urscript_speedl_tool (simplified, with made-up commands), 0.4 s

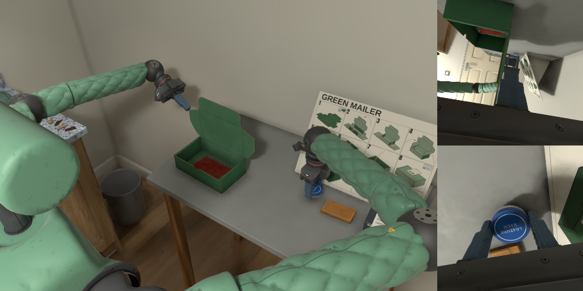R 247 980 955, 0 100 -1, 65 0 76, 55. L -187 845 1298, 63 47 -62, 70 0 71, 0. Base. Camera 1007, -5 63 78, 100 7 0

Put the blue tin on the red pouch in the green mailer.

right: speedl(in_tool([0.099, -0.065, -0.174, 0.00, 0.00, 0.00]), a=5)
right: rq_move(168)
left: speedl(in_tool([-0.002, -0.002, 0.000, 0.00, 0.00, 0.00]), a=5)
left: rq_move(255)
set_base([0.000, 0.000, 0.000])
